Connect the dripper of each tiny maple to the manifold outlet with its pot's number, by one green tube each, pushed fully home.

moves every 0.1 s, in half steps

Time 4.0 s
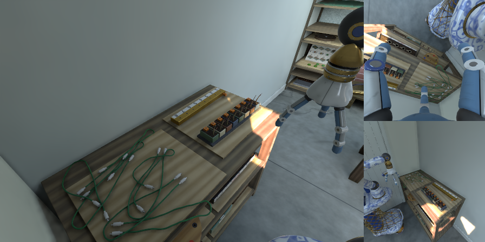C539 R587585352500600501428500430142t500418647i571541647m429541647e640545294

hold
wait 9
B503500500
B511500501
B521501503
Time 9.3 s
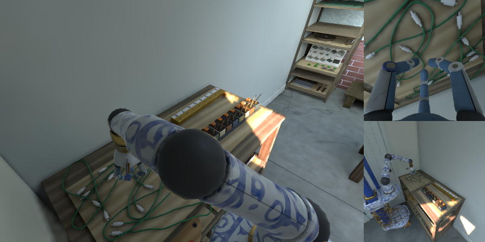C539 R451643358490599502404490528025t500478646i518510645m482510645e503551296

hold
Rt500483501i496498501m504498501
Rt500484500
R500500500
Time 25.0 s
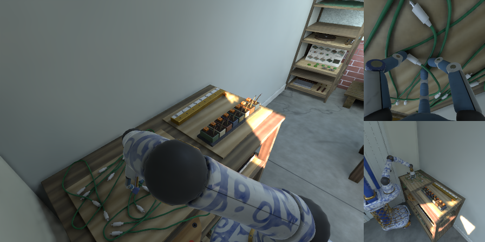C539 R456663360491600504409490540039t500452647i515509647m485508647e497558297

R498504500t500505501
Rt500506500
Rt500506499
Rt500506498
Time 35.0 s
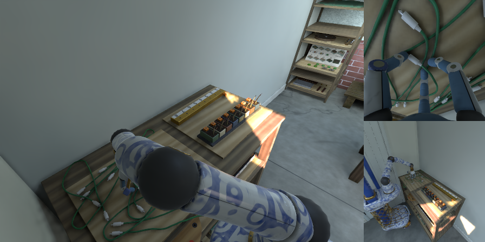C539 R453663358498600501411498545038t500453648i515509647m485508647e494562298

Rt500507498i493496500m506496500
Rt500510496
Rt500511495
Rt500508496
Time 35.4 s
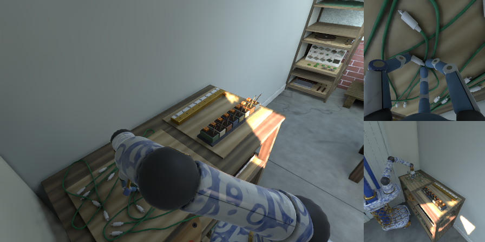C539 R452663358498600501411498545024t500462644i509505647m490505647e494562298

Rt500502500
Rt500495503
Rt500490505
Rt500486505
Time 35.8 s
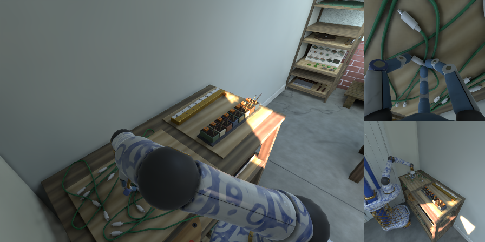C539 R452663358498600501411498545024t500461645i509505647m490505647e494562298

Rt500486504
Rt500496501
Rt500501499
Rt500503498
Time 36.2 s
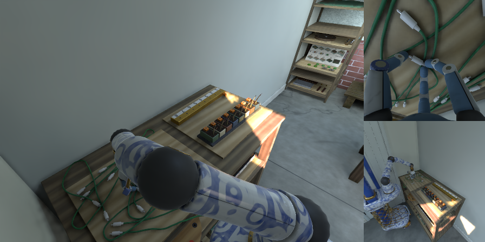C539 R452663358498600501411498545028t500454649i509505647m490505647e494562298

Rt500503498
hold
hold
Ri499500499
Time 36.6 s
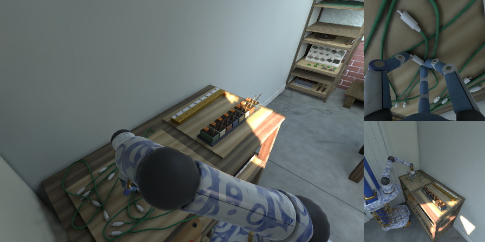C539 R452663358498600501411498545027t500457647i509505647m490505647e494562298

Ri498500499
R500500500498500496500i498501499e492512499
R496498502488500477500
R490496503478500456500i498500500
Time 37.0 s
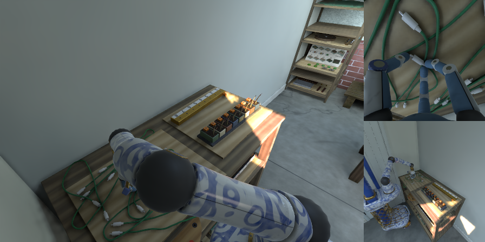C539 R452663357504600498411505545026t500457647i508505646m490505647e492565299

R489498507471500442500
R491500507469502440500i500499500
R495502506474502448500
R496504504481500461500
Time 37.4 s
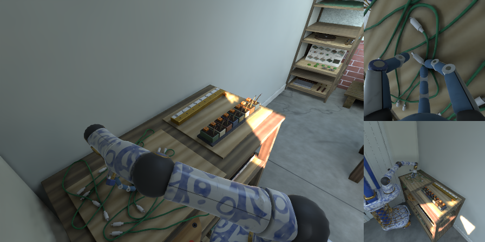C539 R451662358543588479422548540026t500457647i508505647m490505647e484588319

R500502500486500477500
R502502500493500489500
R502500500496500494500
hold
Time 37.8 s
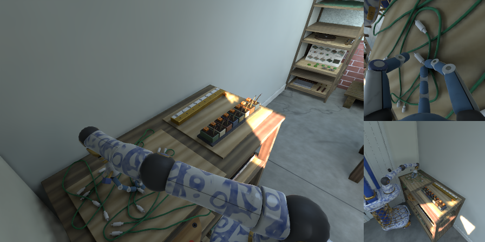C539 R452662358553581474428559536026t500457647i508505647m490505647e484599328

hold
hold
R500496500t500511500i519511500m482511500
R500494500t500506500i524514500m477514500
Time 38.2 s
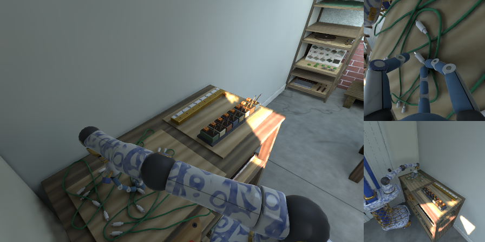C539 R451662358553581473428559536029t500459647i512506647m488506647e484599329

R500494500t500498500i526515500m475515500
R500494500t500488499i523513499m480512499
R500494500t500485499i524514499m484510499
R498494500502500502500t500490500i522513499m487508499
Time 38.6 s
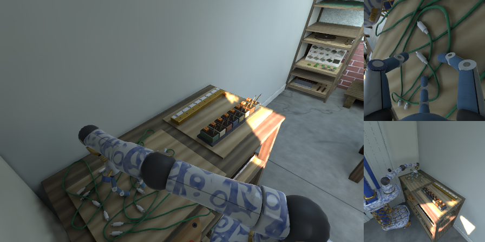C539 R452661358553581473428559536068t500455647i535520646m464521647e484599329

R498494498505500510500i519512498m489507499
R500494498509500517500i517511498m491506499
R502492498514500529500i513509499e502418424
R502490500519500539500i508505500m498501500e513404411
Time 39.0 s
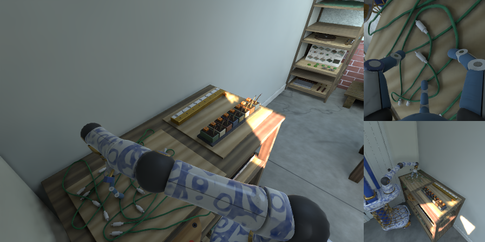C539 R451660358543588478422548540098t500448647i554532645m451528646e484587319

R504486498524500546500i500500501m502498501e526392409
R506486498524500548500i491495502m504498501e539396414
R508488499524500542500i489493502m503498501
R506490499519500535500
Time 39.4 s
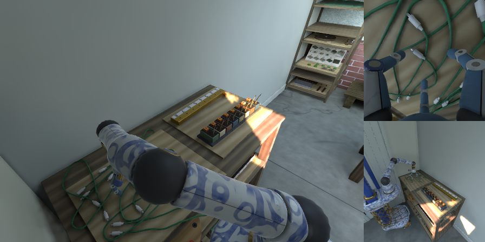C539 R451658358512599494412513545093t500448647i550529646m454527647e491567302

R504494500514500525500
R502496500509500515500
hold
R500500500502500502500
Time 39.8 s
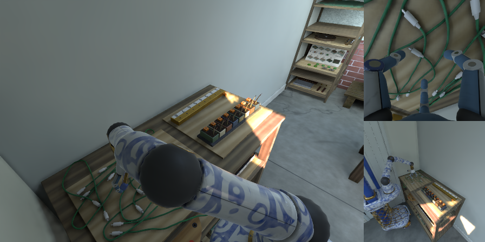C539 R451657358499600501411498545089t500448647i546527647m454526647e495560298

hold
hold
hold
Rt500505500i482489500m518490500
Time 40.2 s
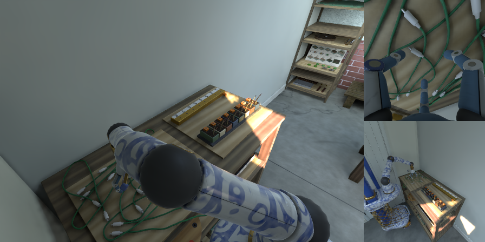C539 R451657359498600501411498545088t500448647i545526647m455526647e495560298

Ri485492504m514492504
Ri486492503m514492503
Ri485491501m515491501
R500498500i482489498m518489498
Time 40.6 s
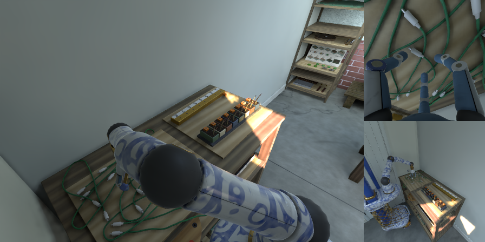C539 R451657359499600501411498545054t500453647i526515650m475515650e495560298

Ri481489497m519489497
Ri486492497m514492497
hold
hold
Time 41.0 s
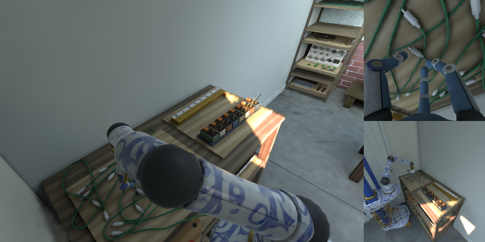C539 R451657359499600501411498545029t500453647i509505647m491505647e496560298

hold
Ri506504500m494504500
hold
hold
hold
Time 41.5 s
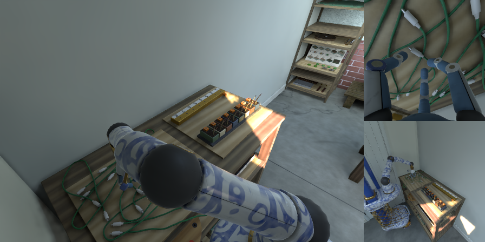C539 R451657359499600501411498545036t500453647i513508647m487508647e496560298

hold
hold
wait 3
R498506498498508498500
R496514496496514496500
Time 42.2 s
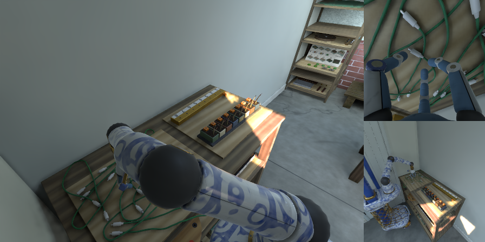C539 R451658358500600500413499549038t500453647i515509647m485509647e495561298

R494516497496516494500
R496514498496516494500
R496512500498510496500
R496512500
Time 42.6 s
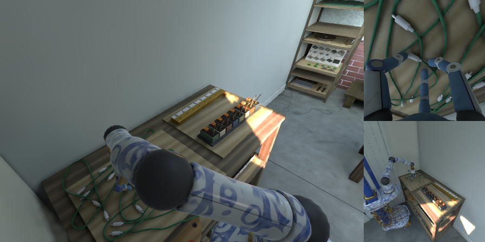C539 R450661358503600498417504556038t500453647i515509647m485509647e492565299

R500510500
R502508500
R504508498
R504508498
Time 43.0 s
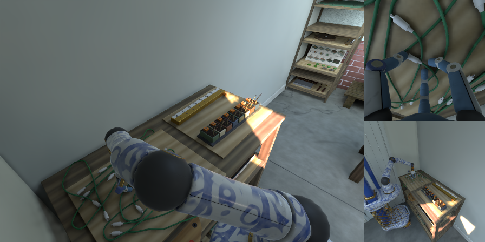C539 R450663358503600498417504556038t500453647i515509647m485509647e492566299

R502504498t500501500
hold
Rt500502499
hold
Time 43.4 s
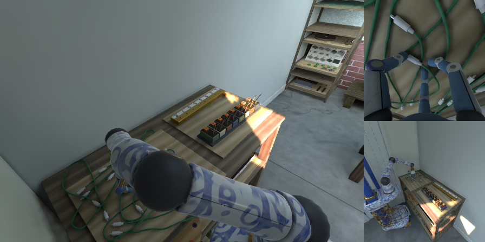C539 R451663357503600498417504556038t500453646i515509647m485509647e492566299

hold
hold
Rt500500501i492495500m508495500
Rt500505501i490494499m510494499
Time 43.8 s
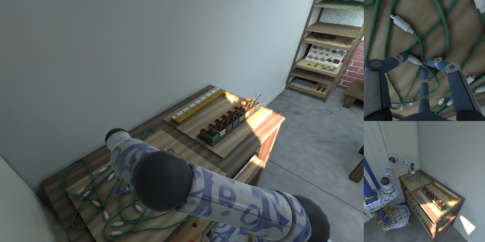C539 R451663357503600498417504556033t500453646i512507647m488507647e492566299

Rt500509501
Rt500511500
Rt500513499
Rt500513499
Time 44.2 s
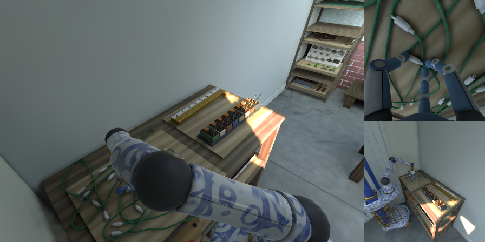C539 R451663357503600498417504556027t500457648i509506648m491506648e492566299

Rt500513497
Rt500512496
Rt500511495
Rt500509495
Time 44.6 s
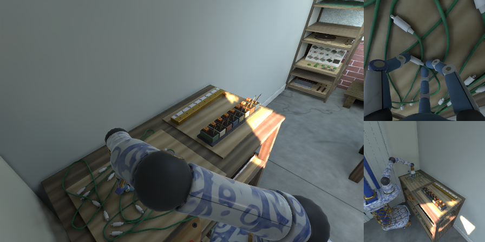C539 R451664357503600498417504556026t500459645i509508648m491507648e492566299

Rt500507496
Rt500505499
Rt500502502
Rt500497505
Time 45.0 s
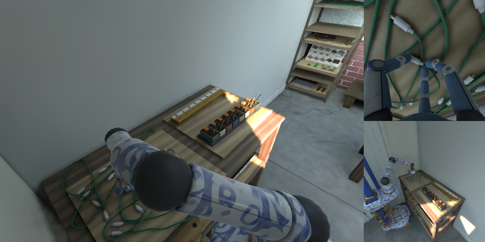C539 R450663358503600498417504556025t500460645i509507648m491506648e492566299

Rt500495505
Rt500493505
Rt500493503
Rt500498500
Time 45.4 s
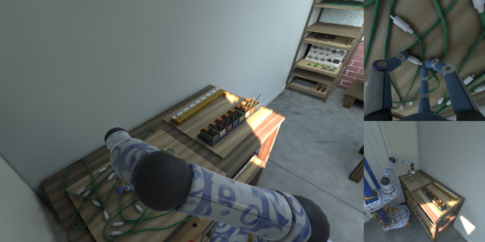C539 R450663358503600498417504556028t500453650i509506648m491505648e492566299

Rt500501496
Rt500503493
Rt500503492
Rt500508492
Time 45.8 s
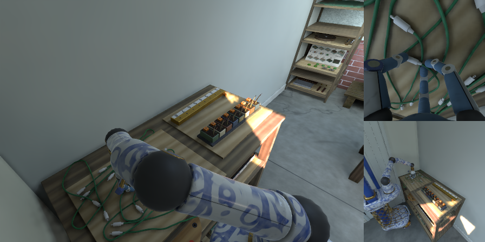C539 R451664357503600498417504556026t500456642i509505648m491504647e492566299

Rt500510496
Rt500504503
Rt500498507
Rt500499509
